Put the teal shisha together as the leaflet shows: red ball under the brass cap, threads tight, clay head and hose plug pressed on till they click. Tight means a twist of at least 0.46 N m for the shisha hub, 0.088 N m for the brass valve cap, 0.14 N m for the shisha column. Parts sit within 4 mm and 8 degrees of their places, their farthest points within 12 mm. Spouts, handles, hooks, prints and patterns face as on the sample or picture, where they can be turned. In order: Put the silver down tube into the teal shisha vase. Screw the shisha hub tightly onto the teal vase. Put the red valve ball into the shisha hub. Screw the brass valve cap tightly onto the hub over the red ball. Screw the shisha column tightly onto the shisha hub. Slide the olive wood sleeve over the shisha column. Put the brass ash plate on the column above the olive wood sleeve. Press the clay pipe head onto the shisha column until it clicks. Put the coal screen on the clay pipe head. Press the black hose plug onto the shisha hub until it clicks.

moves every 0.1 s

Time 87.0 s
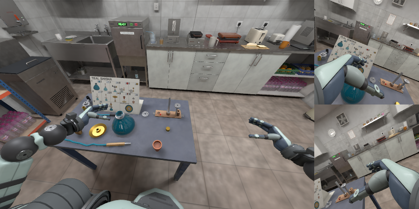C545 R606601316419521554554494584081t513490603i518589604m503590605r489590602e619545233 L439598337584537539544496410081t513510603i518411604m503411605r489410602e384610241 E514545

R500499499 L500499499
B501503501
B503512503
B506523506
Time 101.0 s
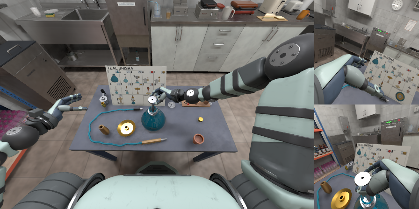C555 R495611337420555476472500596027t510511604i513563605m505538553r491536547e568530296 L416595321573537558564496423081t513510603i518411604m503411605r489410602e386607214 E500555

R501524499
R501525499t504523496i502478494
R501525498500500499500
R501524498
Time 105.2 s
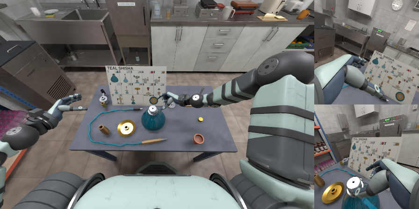C555 R505623339420555476472501596043t512501605i513578605m505536565r492534556e574541301 L416595321573537558564496423081t513510603i518411604m503411605r489410602e386607214 E500555

Rt500490499i504509500m498533539r498523542
Rt501491499i504508499m499550531r497546541
Rm499537514r498553523
Rm500522501r500532505
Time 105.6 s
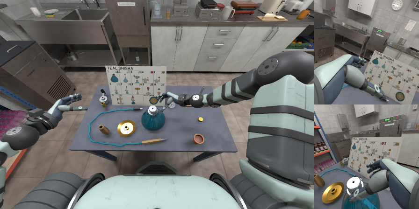C555 R505623339420555476472501596081t513490604i518589604m503580606r489574604e574541301 L416595321573537558564496423081t513510603i518411604m503411605r489410602e386607214 E500555

Rt500499500m500510499r501515498
Rr501506499
Rr500504499
hold
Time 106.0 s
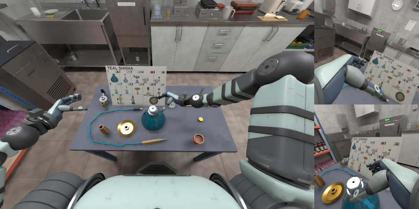C555 R505623339420555476472501596081t513489603i518589604m503589605r490589602e574541301 L416595321573537558564496423081t513510603i518411604m503411605r489410602e386607214 E500555

R505502498500502502500t500502500i500498500m500498500r500499500e502505502 L499502503499503501500t500497501i500503501m500503500r500504500
R513508495500505505500e511514503 L497508512496508504500t500496501m500501500r500505500
R518514492500508508500t500501500 L495514520494512507500t500480504i500511503m500506501
R520519491499511511500i500501500 L494518525494514508500t500499500i500502500m500503500
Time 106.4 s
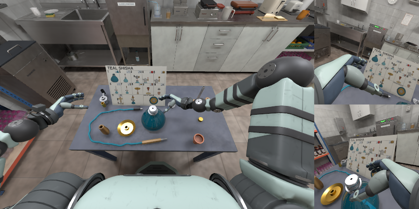C555 R509626338415550482479499598081t513491603i518587604m503588605r490589602e578546303 L414599326576544548555495417077t513504605i518416606m503413605r490415602e382602220 E500555

R519520491499512513500 L494520527494515510500t500491501i500504501
R515519492499512513500 L493523528495514512500t501481500i500509501m500505500
R510517493499512512500 L492525528496512513500t500505499i500498499m500500499
R504516494499513512500 L490526527497512513500t500512498m500499500
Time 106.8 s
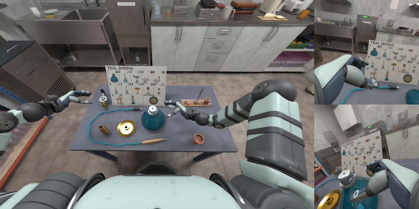C555 R515634335406533498497499600081t513491603i518588605m503588605r490588602e588564303 L410610338575560527537495407058t513491607i518423607m503418605r489415602e375587233 E500555

R496513495499511510500 L490525526499512514500
R487510498500507507500 L490524525500511515500
R480508500500503504500 L490523523500511514500i500499500
R477507501 L490522521501512514500
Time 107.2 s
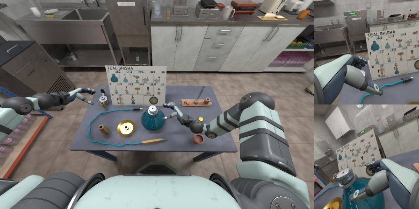C555 R510639335403522509509500600081t513491603i518588605m503588605r490588602e587578305 L405621349564576513520500402078t513506604i518416605m503415605r489415602e375571249 E500555

R477505501 L492520519502512514500
R476504500 L493519518502512514500
R477504500 L493518517502512513500
R479505501 L494517517502513513500
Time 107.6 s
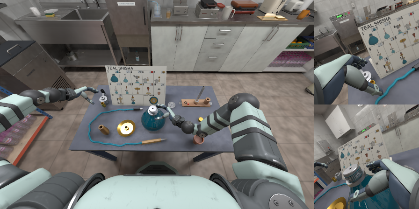C555 R500641335403522509509500600081t513491603i518588605m503588605r490588602e580582307 L401631358548587505501505400078t513506604i518416605m503415605r489415602e379564264 E500555

R485503501 L495516516502513513500
R494501500 L495515516503513512500
L496514515503514512500
L498513514503514512500
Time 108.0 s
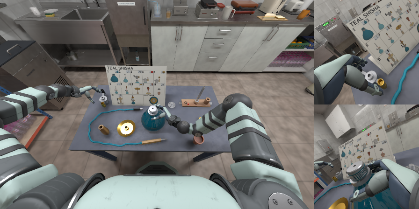C555 R495642336403522509509500600081t513491603i518588605m503588605r490588602e577584308 L398638365531595499479506402078t513506604i518416605m503415605r489415602e386564277 E500555

L499512513503514512500
L500513512503515511500
L501512512503515511500
L502512511503515510500
